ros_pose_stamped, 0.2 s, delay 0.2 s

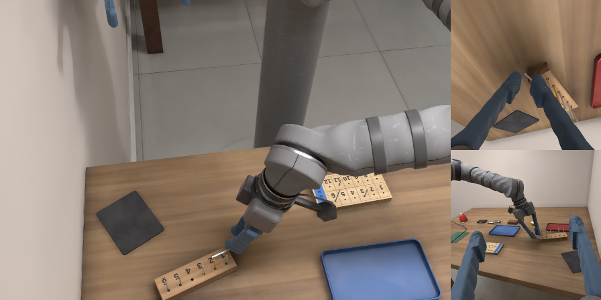R 398 69 294, 2 100 -7, 100 -2 2, 124. L 426 436 52, 29 -13 -95, 74 66 13, 15. Camera 638 745 818, -30 -51 -80, -87 50 1
right_pose: {position: {x: 0.3985, y: 0.0686, z: 0.2938}, orientation: {x: -0.517, y: -0.517, z: -0.493, w: 0.471}}
right_gripper: {position: 0.1240}
left_pose: {position: {x: 0.4263, y: 0.4356, z: 0.0523}, orientation: {x: 0.415, y: 0.896, z: 0.000, w: 0.159}}
left_gripper: {position: 0.0145}

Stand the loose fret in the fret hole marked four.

right_pose: {position: {x: 0.3985, y: 0.0687, z: 0.2937}, orientation: {x: -0.517, y: -0.517, z: -0.493, w: 0.471}}
left_pose: {position: {x: 0.4176, y: 0.4368, z: 0.0487}, orientation: {x: 0.091, y: 0.955, z: -0.009, w: 0.282}}
